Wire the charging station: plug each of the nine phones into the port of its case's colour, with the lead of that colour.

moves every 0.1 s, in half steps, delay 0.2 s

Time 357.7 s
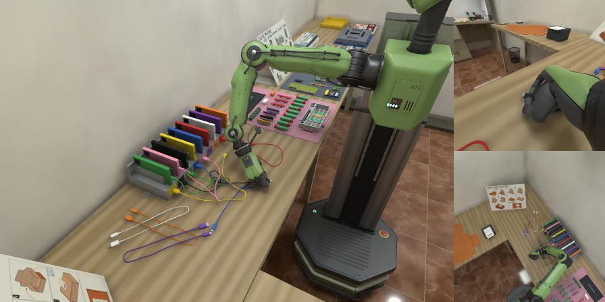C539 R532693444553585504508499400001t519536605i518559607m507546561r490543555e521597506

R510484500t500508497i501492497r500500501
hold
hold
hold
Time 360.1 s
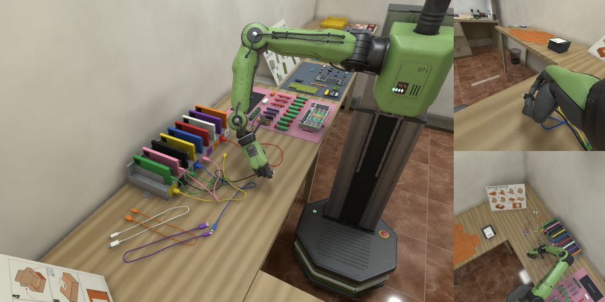C539 R530682439535594501510497401001t519536606i518559607m506546562r490543556e521582505

R464516481497502558500t500506497i501494497
R463510487499502557500t500505498i501495497
R464502493502502559500
R463492499506502558500
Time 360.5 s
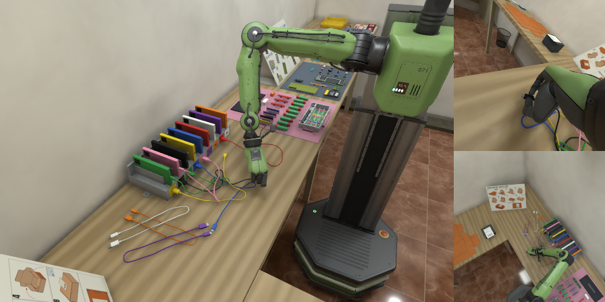C539 R520687435490600499510500401001t519536606i518559607m506546562r490543556e521581505

R462482506508502558500
R464474511511502557500
R467468519515500556500
R470462522517500554500
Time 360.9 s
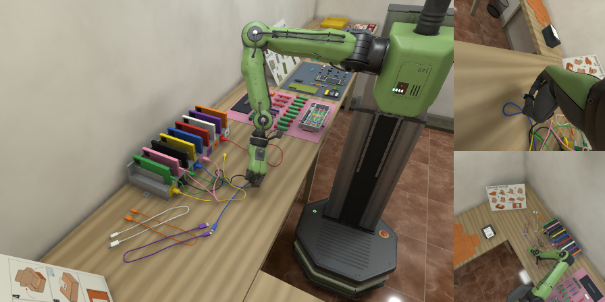C539 R512683436456590504508508401001t519536606i518559607m506546562r490543556e521581505

R471456528519500553500
R474450532523498553500
R478448535528496549500t501505498
R483448536532496547500t501506497i501494497
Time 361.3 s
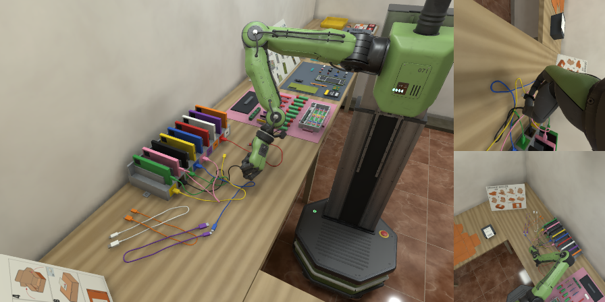C539 R505672443423562515502526403001t519536606i518559607m506546562r490543556e521582507

R485448538535494544500t501507496i502493496
R489452535539490541500t501509495i502492495
R490458531544486536500t501510495i502490495
R492470522547480529500t500509496i501491496
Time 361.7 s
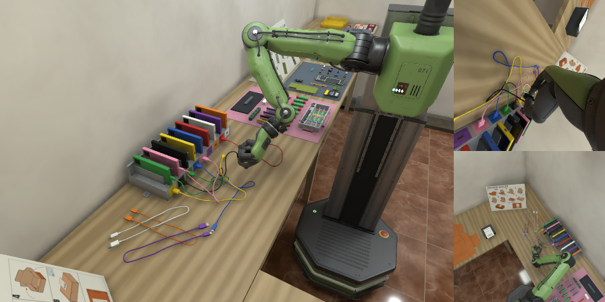C539 R502662450409535522497546411001t520536606i519559607m506546562r490543556e522583509

R493482514546476523500t500505498i500495497
R491494506546472517500
R488502500546470515500
R485508495546468513500
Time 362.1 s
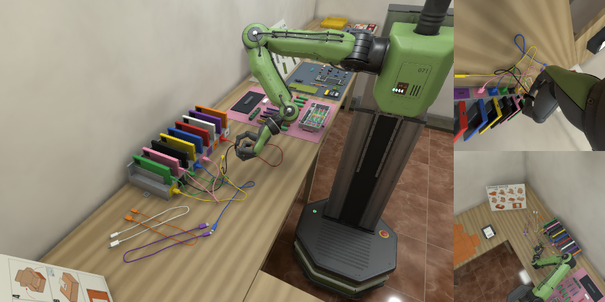C539 R499657453401510511500575434001t520536607i518558607m506546562r490543556e522585511

R480512490545466511500
R471518489543464510500t500506497
R461524487540464508500t500507496i501494496
R449532488538460509500t501508496i502492496
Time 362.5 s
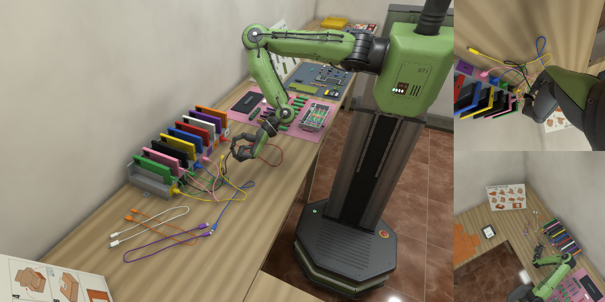C539 R494660450401502488506592461001t520536607i518559607m506546562r490543556e523586513

R436538484538458507500t501509495i502491495
R431540489534458505500t501511494i502490494
R429534494530460506500t501512494i502489494
R438528498523466504500
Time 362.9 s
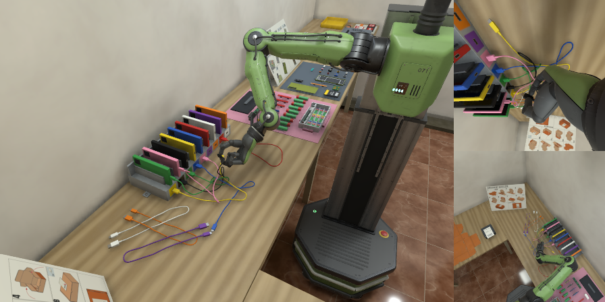C539 R483666447407503464509598485001t520536606i519558607m506546562r490543556e524590517

R451522502519474502500
R470514502513484502500i500488493
R486506501t501508496i499491495
R498502500500498502500t501504498i498494497
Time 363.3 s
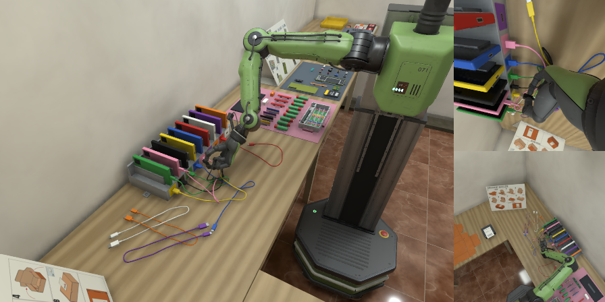C539 R473671446415507447508600500001t520536606i521558608m506546562r490543556e524590517

hold
R502500500500500500500
Rt500505497i500495497
hold
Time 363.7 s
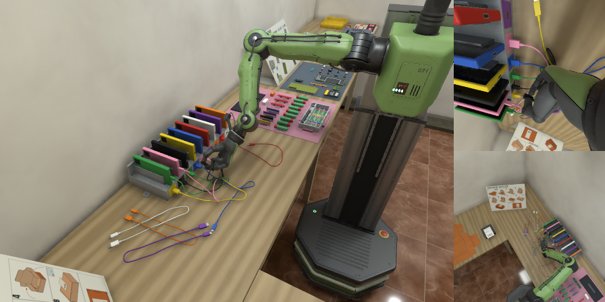C539 R472671446416507447507600501001t520535607i519558607m506546562r490543556e524591517

hold
hold
hold
hold
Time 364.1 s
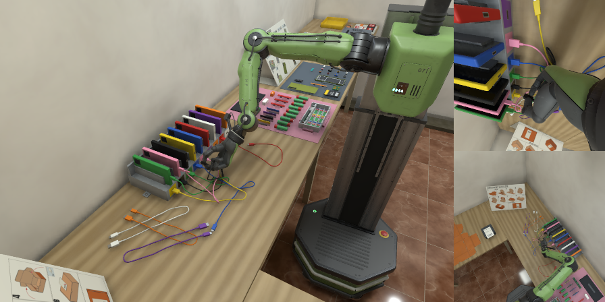C539 R472671446416507447507600501001t520535607i518558607m506546562r490543556e524591517

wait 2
R485502505500494502500t500508496i501494496
R471504508501488504500i501493496
R461506510499486506500t500509496
R464508511499486506500
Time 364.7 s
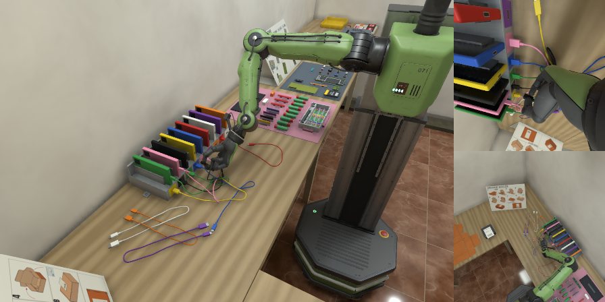C539 R471672446417506445507600501001t520535607i518558607m506546562r490543556e525594520

R468508513501490504500
R474504511500494502500
R481500508
R487498507
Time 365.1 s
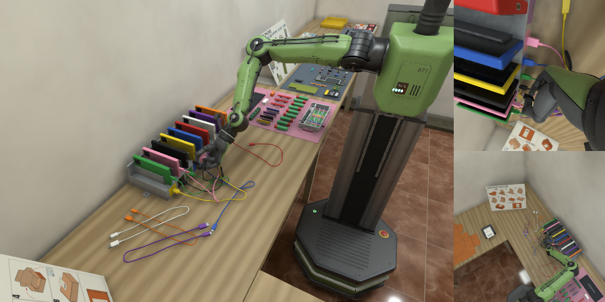C539 R463673449422504438503600502001t520536607i518558607m506546562r490543556e528599524

R491498506498500502500
R495500503497502505500
R496502503497502505500
R496502503
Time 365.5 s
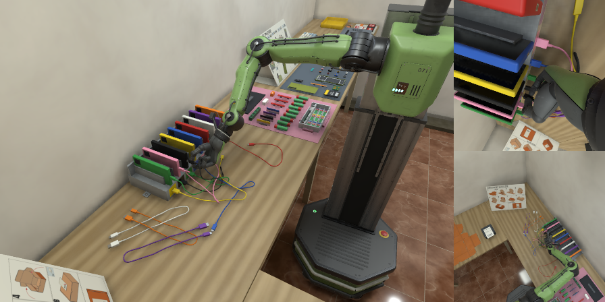C539 R461673450422502437502600501001t520536607i518558607m506546562r490543556e529602526

R496502503
R496500503502500500500
R495500505501502496500t501511493i502491495
R493500505501502494500t501513492i502490494
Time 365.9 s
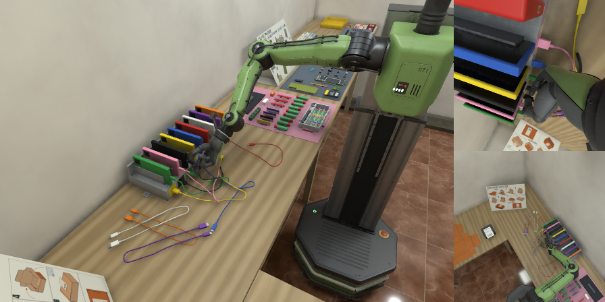C539 R460673450422500438500600500001t519536607i518558607m506546562r490543556e530604526

Rt502515491i503488493
Rt502517490i503487493
Rt502518488i501485491
Rt503519487i499484490
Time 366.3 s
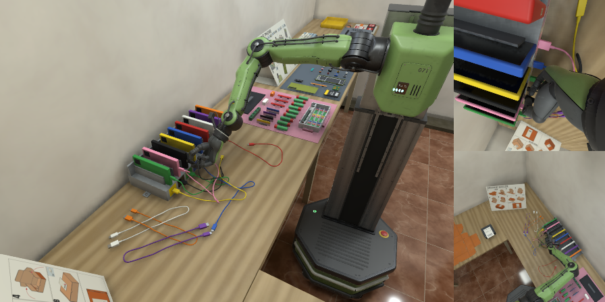C539 R460673451421503438503600500001t519536607i523557606m506546562r490543556e528601525

Rt502516489i502490496
Rt499511492i499500505r500500499
Rt499509494i499503508
Rt500511493i499501507r499500500
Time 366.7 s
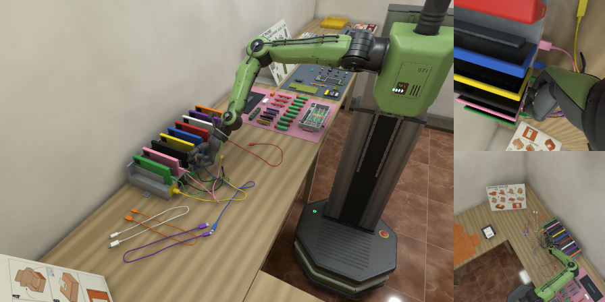C539 R459673451421503439503600500000t520540607i521546597m507546562r490543556e528600525

Rt501514491i500498505r500500501
Rt501515489i500497504
Rt501517488i500496503m500499501
Rt502518487r500500501
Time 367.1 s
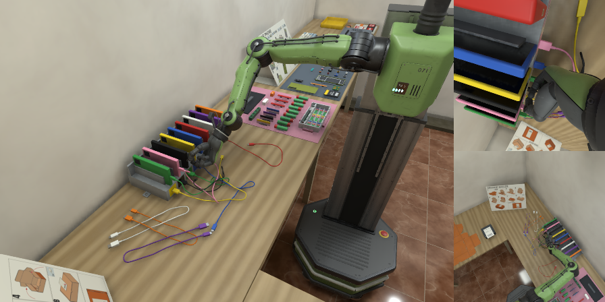C539 R459673451421503438503600500000t518539609i521545599m507546562r490543556e528600525

Rt502515489i500498504m500500499r500501499
Rt501510493i499502506m500501497r500501498
Rt500505497i498506508
Ri498506508m500499504r500498503
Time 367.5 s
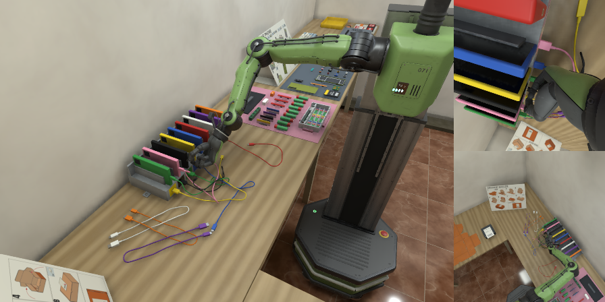C539 R459673451421503438503600500000t518539609i521545599m507545561r490544555e528600525

Rt500508495i499504507m500498507r500497505
R502498500t500507495i499504506m500499507r500498506
R504500499502500500500m500500505r500499504
R504500499t500505496i498505507m500500504r500499504
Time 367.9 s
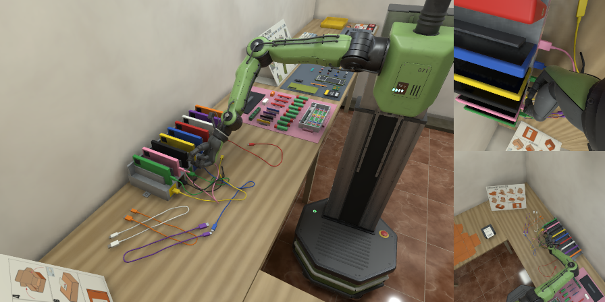C539 R459673451421503438503600500000t518538610i521546601m507544566r490541558e528600525

Rt500507495i498504506m500499503
Rt500505496i498505507m500500503r500500502
Rr500500502
Rm500500502r500500502
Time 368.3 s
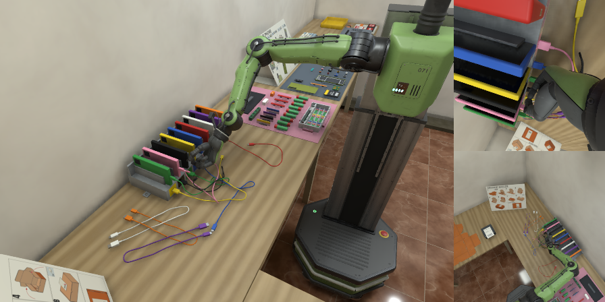C539 R460673451421504439503600501000t517538611i521546601m507543571r490541563e528599524

Rm500500502r500500502
R500500500
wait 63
R524498489502504502500
R551494478504506501500t500505496i498506506
R575486469505508503500t500501496i498510506
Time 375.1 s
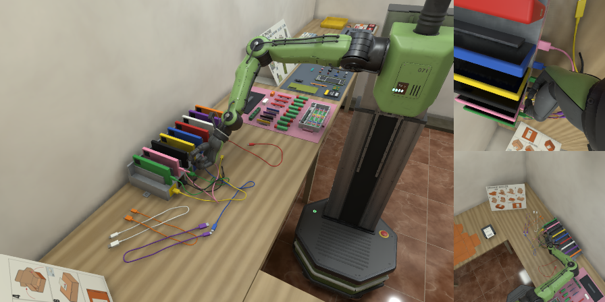C539 R460673451421503439503600501000t517537611i521546602m507544574r490541566e528599524

R587476468507510503500t500497497i497514506
R589472476505510505500t500496498i498511503
R580468484503510505500t500496498
R564470493501510506500
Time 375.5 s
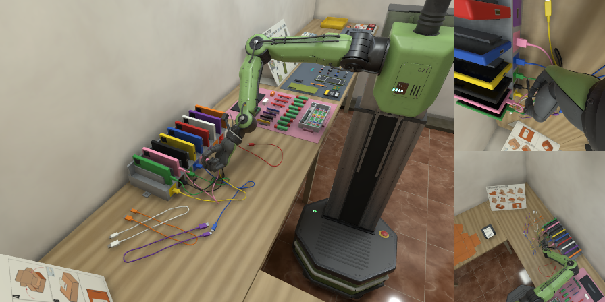C539 R476670445417504444502600505000t517536608i518557608m507544574r490541566e525594520

R547472499501506506500
R526484499501504504500
hold
hold
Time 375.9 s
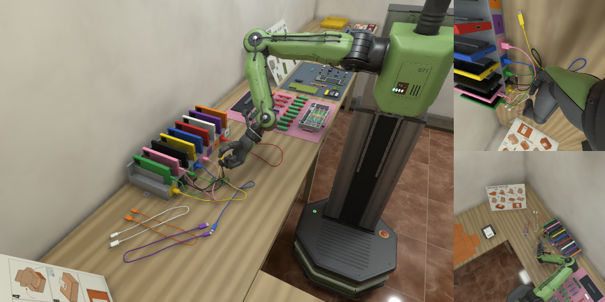C539 R488664444414501449498600506003t517534606i518561608m507544574r490541566e524591518

hold
hold
hold
R502500498491504496500t500496500i499504500
R503502495482510489500
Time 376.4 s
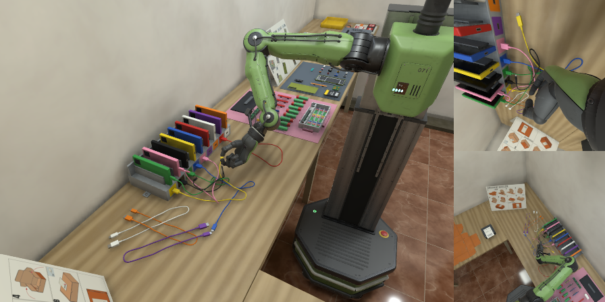C539 R488664444414501449498600506003t517534606i518561608m507544574r490541566e524591517

R505502495472516483500
R506502491465520480500i500501500
R506502489459524478500
R506502491456526476500
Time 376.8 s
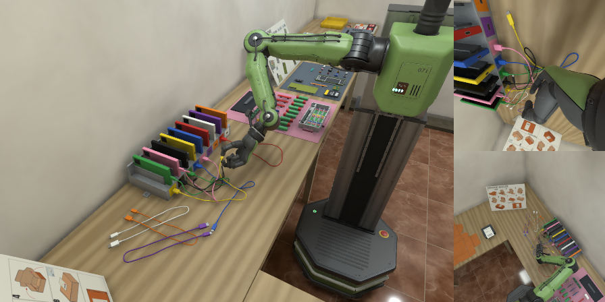C539 R489664444410502456506599492009t517530606i517565608m507544574r490541566e525593520

R506502491456526476500
R506502489458526476500
R506502489458526476500
R504502489458528476500
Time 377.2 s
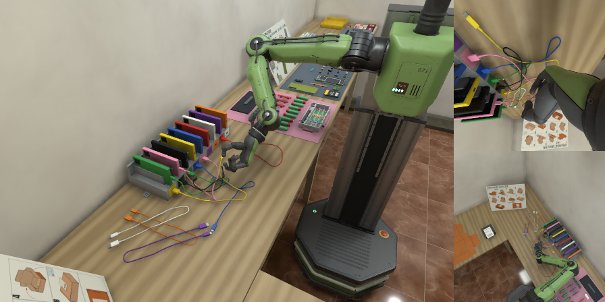C539 R490665442404507472518590460009t517530606i518565608m507544574r490541566e528601525

R504502491458530476500
R504500491459530478500
R506500489461530477500
R506502489461530477500
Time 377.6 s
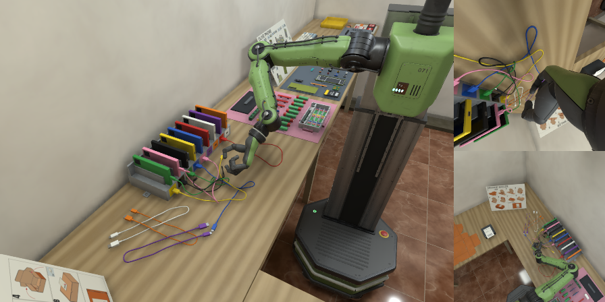C539 R490666441402518489521570431009t517530606i518565608m507544574r490541566e531608527

R506502489461530477500
R504502491461532477500
R504502491463534477500
R504502491463534477500
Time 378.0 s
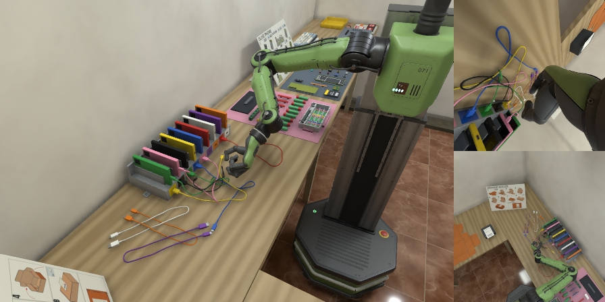C539 R492667440406533503513544411009t517530606i518565608m507544574r490541566e534616528

R506502489463534477500
R506502489463534477500
R506504489463534477500
R504502491463534479500
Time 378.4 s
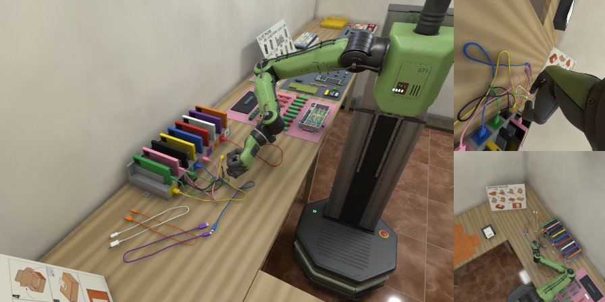C539 R493668438415551514494517402009t517530606i518565608m507544574r490541566e538625527

R504502491465536478500
R504502491465536478500
R506504491465536478500
R506502491465536478500
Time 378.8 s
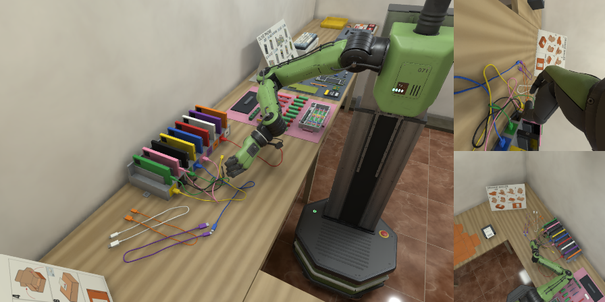C539 R495670437431570518467492406009t517530606i518565608m507544574r490541566e541633524

R506502491463538479500
R506502489463538479500
R506504489465538478500
R506504491465538480500
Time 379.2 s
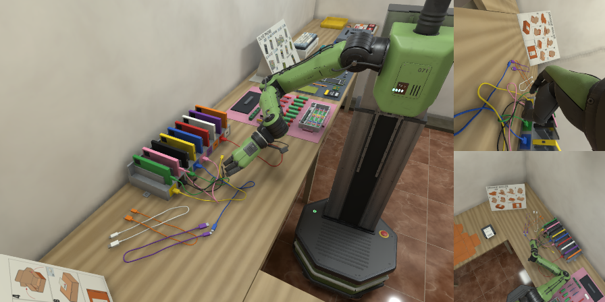C539 R497671435445582516444478420009t517530606i518565608m507544574r490541566e543639520

R507504493467538480500
R506504491467538480500
R506504491470536482500
R505504493473532485500
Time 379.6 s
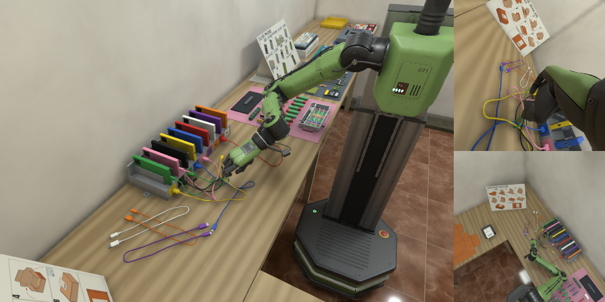C539 R499673432462592507422472445009t517530606i518565608m507544574r490541566e546644516

R503502495479524488500
R503500495484518493500
R502500498493510495500
R502500500498504498500
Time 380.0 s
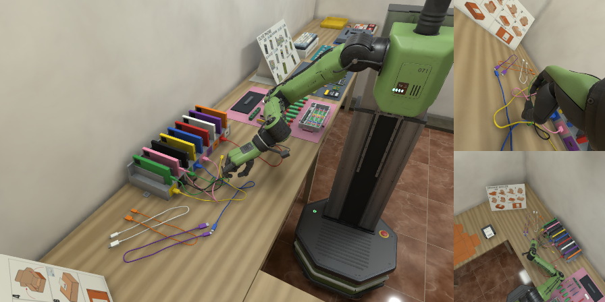C539 R500674430472596497409472468009t517530606i518565608m507544574r490541566e547647513

hold
hold
B500500499
B500500489
B500500472
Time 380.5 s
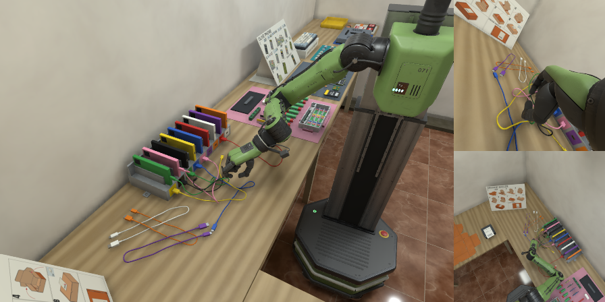C539 R500674430473596495408473471009t517530606i518565608m507544574r490541566e547647513

R500500502 B500500453
R499500504 B500500443
B500500443
B500500453
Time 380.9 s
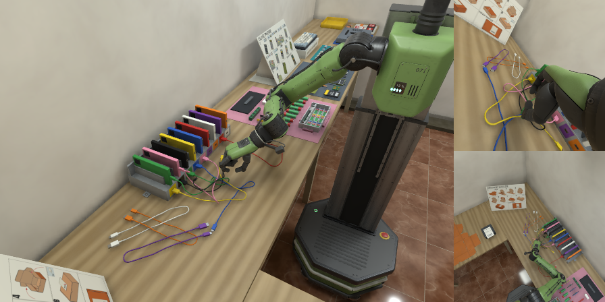C539 R496674444473596498406473480009t517530606i518565608m507544574r490541566e551647524

B500500471
R501500497
R500500496
hold
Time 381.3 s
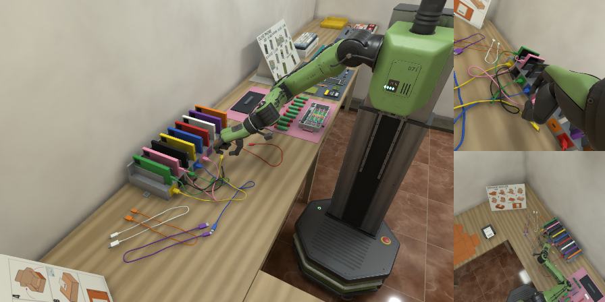C539 R492674463473596501404473491009t517530606i518565608m507544574r490541566e556647534

hold
hold
hold
R501504497495506498500
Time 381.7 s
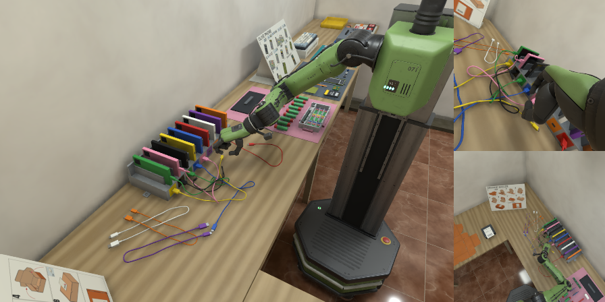C539 R492674462473596501404473490009t517530606i518565608m507544574r490541566e555647533

R502508495487514495500
R503514492481524491500
R503516492476530489500
R504520490471534488500
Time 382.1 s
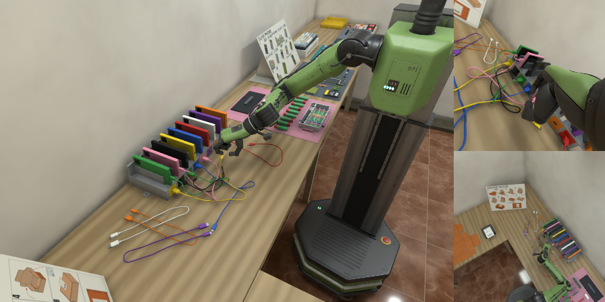C539 R493675461475597497403475498009t517530606i518565608m507544574r490541566e556649531

R504520490471538488500
R504522490470540487500
R504522490473540488500
R505522491473540488500
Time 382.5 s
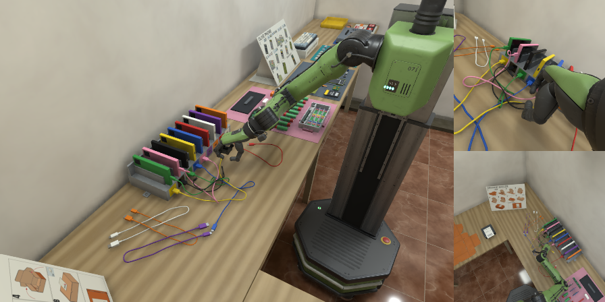C539 R494679458481597483405486527009t517530606i518565608m507544574r490541566e558654525

R507520491474540489500
R505518491478536490500
R503516492481532491500
R503514492486524493500
